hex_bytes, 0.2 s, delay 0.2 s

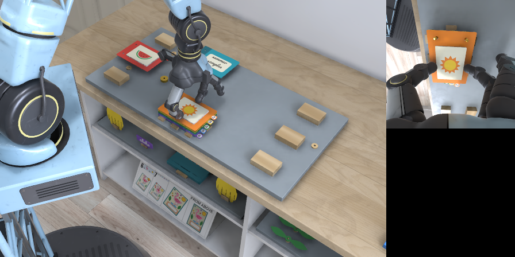R -15 910 954, -1 100 -1, 64 2 77, 60, tips 0 -43 169, 30 107 170, 0 41 171, -30 106 170. Camera 973, 0 72 69, 100 0 0

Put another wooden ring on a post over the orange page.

7BA82478F800800800B438008767978008008008007A6794800800800
